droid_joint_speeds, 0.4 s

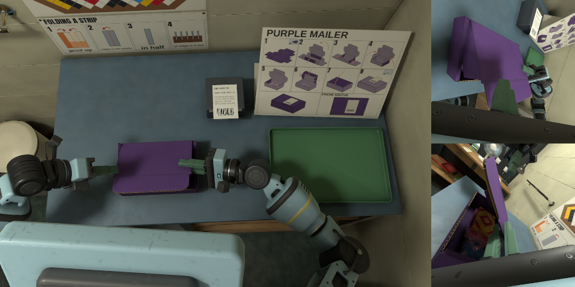R joints 66 42 -50 105 117 -36 -118, 516 -50 951, 20 97 -16, 55 2 84, 6. L joints 84 49 -45 116 93 -71 62, 494 127 1017, 19 -71 -68, 1 -69 73, 0. Torso joints 406. Base. Camera 257 -141 1945, 30 0 -95, -4 -100 -1

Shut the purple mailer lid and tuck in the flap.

[0.01, 0.00, -0.01, 0.00, -0.01, 0.01, 0.01, 1.00, 0.66, -0.87, -0.67, 0.20, -0.96, -0.79, 1.11, 1.00, 0.000, 0.000, 0.000, 0.000]
